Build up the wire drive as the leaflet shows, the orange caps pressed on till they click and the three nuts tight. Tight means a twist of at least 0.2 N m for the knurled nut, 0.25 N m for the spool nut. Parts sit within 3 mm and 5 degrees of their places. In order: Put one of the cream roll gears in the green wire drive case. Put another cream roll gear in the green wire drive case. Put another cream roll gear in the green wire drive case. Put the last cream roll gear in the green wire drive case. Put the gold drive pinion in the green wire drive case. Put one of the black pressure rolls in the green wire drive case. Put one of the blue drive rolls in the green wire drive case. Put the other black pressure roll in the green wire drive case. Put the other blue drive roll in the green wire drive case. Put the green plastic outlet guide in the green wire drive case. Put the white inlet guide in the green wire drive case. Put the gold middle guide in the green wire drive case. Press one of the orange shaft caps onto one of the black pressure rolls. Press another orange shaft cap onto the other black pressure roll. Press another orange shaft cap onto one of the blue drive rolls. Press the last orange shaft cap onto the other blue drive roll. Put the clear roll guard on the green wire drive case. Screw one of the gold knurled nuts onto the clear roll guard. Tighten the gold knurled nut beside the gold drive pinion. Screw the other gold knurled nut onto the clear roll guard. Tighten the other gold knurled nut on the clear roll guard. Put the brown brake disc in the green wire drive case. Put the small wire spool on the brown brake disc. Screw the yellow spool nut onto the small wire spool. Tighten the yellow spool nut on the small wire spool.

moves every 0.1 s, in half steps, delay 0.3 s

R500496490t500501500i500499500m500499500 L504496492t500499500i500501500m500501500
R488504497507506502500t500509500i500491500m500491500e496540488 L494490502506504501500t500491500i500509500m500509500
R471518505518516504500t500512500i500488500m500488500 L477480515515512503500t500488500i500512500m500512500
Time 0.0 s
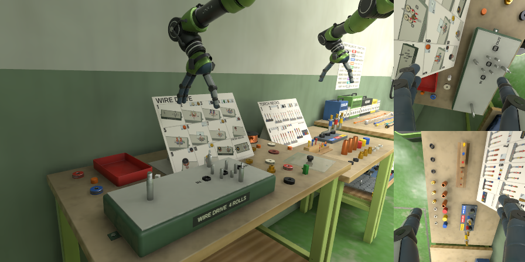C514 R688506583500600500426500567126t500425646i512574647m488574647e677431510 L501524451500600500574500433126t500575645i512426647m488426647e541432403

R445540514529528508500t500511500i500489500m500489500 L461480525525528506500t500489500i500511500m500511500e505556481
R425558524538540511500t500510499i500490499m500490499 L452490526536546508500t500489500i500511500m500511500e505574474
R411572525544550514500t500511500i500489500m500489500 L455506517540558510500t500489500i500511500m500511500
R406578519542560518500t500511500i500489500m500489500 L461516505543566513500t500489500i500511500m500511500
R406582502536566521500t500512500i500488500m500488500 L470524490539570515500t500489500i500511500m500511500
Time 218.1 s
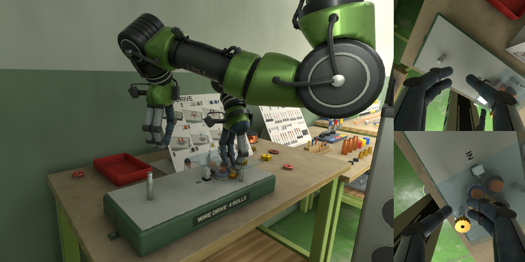C514 R525558406500600500469500595025t500479646i512521647m488521647e606503436 L478541395500600500539500592022t500520646i512481646m488480647e548501340

R503500538i500493498m500497499
R461500522m500499500
R444500502
R435500487
R432498477
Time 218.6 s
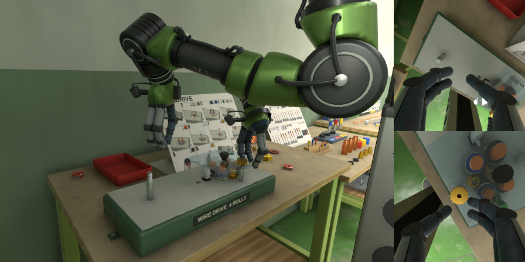C514 R537558412499600499469500595026t500478646i512521647m488520646e618501437 L479541395500600500539500592022t500520646i512481646m488480647e548501340

R447498463t500508498
R478500454t500508498i500502500
R525500471t500502500
R563498497
R590498519
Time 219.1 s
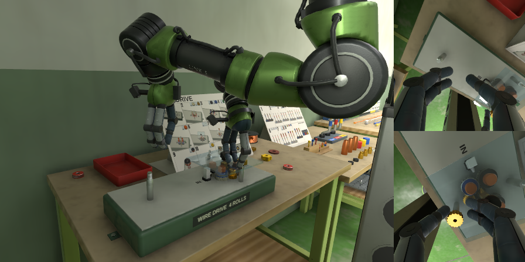C514 R526558410500600500469500595026t500477646i512519646m488520647e606503436 L479541394500600500539500592022t500520646i512481646m488480647e548501340

R593500530
R551500537m500493498
R505502539i500493499m500498499
R461500522
R441500502
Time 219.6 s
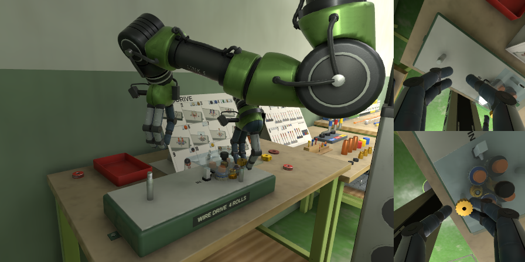C514 R535558409499600500469500595029t500479646i512527647m488522647e616502438 L479541395500600500539500592022t500520646i512481646m488480647e548501340

R432498487
R431498475
R448498462t500507498i500501500
R479500456t500507498
R525500471t500502499
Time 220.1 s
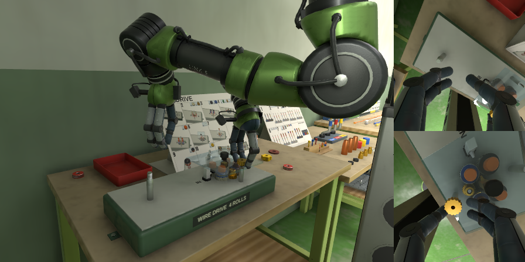C514 R531558412500600499469501595031t500472647i512520646m488520646e612502436 L479541395500600500539500592022t500520646i512481646m488480647e548501340

R563500497
R590500519t500499500
R593500530
R551500537m500493499
R505500539i500493499
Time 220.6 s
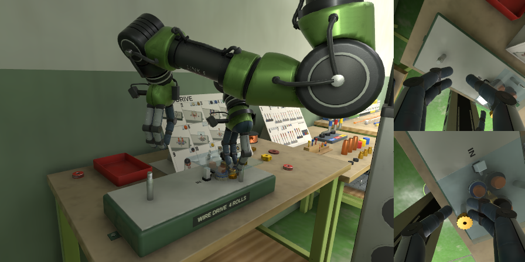C514 R527558406499600500469500595026t500479645i512521646m488524647e608503437 L479541395500600500539500592022t500520646i512481646m488480647e548501340

R463500523m500499500
R442500504
R432500487
R431498475
R448498462t500508499
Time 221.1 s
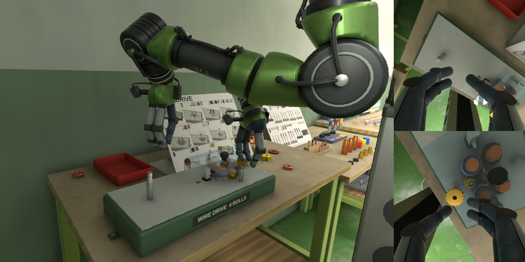C514 R536558413499600499469500595025t500478645i512521647m488520646e617502436 L480541395500600500539500592022t500520646i512481646m488480647e548501340

R471498452t500508499i500502500
R492500460t500502500
hold
R506500491
Rt500499500
